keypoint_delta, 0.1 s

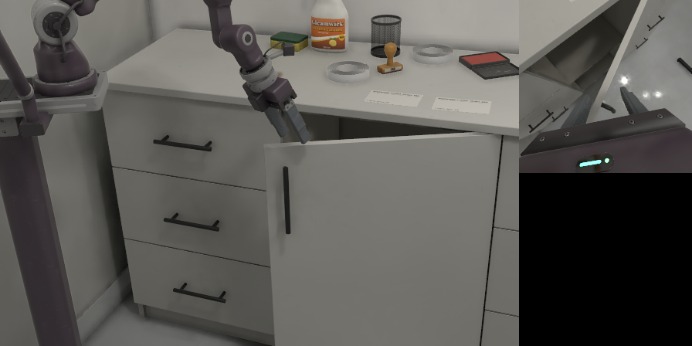R 36 691 1487, 40 90 15, 60 -13 -79, 65. Camera 1518, -3 47 88, 100 5 0

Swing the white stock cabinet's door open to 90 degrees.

R510524519518500487496496474
